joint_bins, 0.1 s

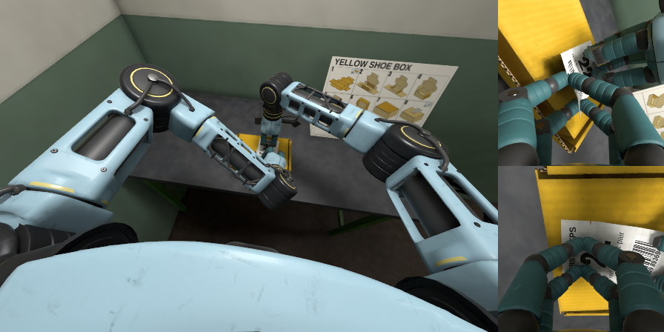R joints 75 8 -83 67 74 -89 -122, 518 2 89, 0 0 -100, -100 -2 0, 0, tips 18 -3 130, 19 7 131, -19 5 131, -19 -5 130. L joints 91 4 -119 115 33 -96 -79, 440 -8 110, 80 9 -59, 57 -41 71, 0, tips 19 -6 125, 19 -19 128, -19 -6 130, -19 5 130. Torso joints 683. Base. Camera 119 10 586, 49 8 -87, 16 -99 0

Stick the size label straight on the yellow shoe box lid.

128 128 128 128 128 128 128 0 128 128 128 128 128 128 128 128 128 128 128 128 128 128 128 128 128 128 128 0 129 130 130 127 123 130 127 117 136 127 139 136 128 128 128 128
